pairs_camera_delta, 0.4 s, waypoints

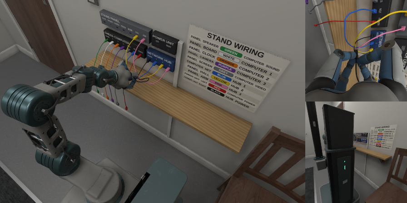R -101 -120 1018, 43 -10 90, 86 -25 -44, 8, tips 0 -13 157, 21 0 125, 0 14 160, -15 0 161. Base. Camera 1693, 0 -61 -80

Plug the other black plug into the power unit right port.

position x=+52 y=-59 z=-42 rotation rx=+21.3 ry=-3.9 rz=+40.5 grip=-8 thumb thumb_x=+0 thumb_y=+0 thumb_z=+0 index index_x=+0 index_y=+0 index_z=+0 middle middle_x=+0 middle_y=-8 middle_z=-4 ring ring_x=+7 ring_y=+0 ring_z=-3
